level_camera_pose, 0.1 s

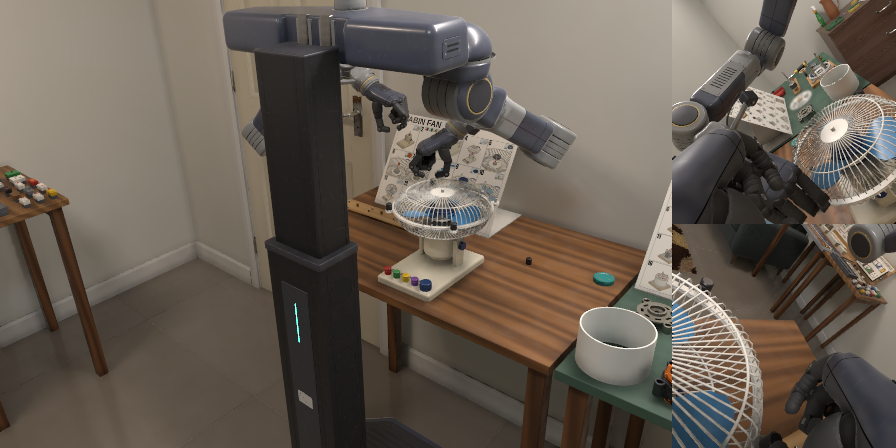R 213 616 1511, -7 100 0, -100 -7 7, 14, tips 17 27 106, 17 67 107, 6 44 74, -10 40 66, -22 39 59. L 127 495 1552, 22 96 -20, -71 30 63, 14, tips 17 -26 107, 17 -67 108, 7 -43 74, -10 -40 66, -21 -39 59. Base. Camera 811, -3 44 90, 100 6 0
R553654628493600500400493507014t500500500i500500500m500500500r500500500l500500500 L532624638522596480429530563014t500500500i500500500m500500500r500500500l500500500 B500500500

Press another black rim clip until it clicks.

R550655628493600500400493507014r500500499 L532624638522596480429529564014t500500501l501501499
